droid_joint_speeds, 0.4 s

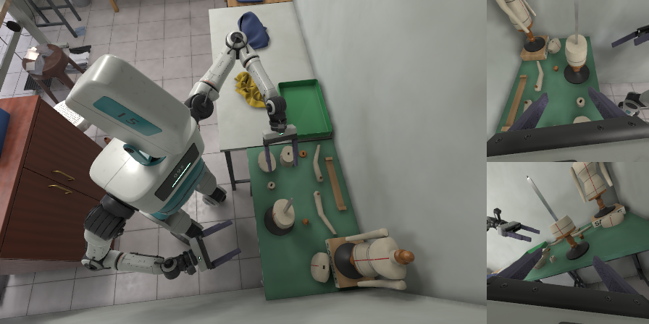R joints -22 31 -9 127 -93 38 -22, 375 -63 919, 52 84 -18, 57 -50 -65, 128. L joints 50 101 -59 130 -76 40 -21, 406 289 989, 46 -47 -75, -71 -70 0, 102. Torso joints 380. Base. Camera 487 -127 1950, -22 33 -92, 85 52 -2

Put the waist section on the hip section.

[0.00, 0.00, 0.00, 0.00, 0.00, 0.00, 0.00, 0.00, 0.27, 0.23, -0.71, -0.62, 1.12, 0.18, -1.82, 0.20, 0.000, 0.000, 0.000, 0.000]
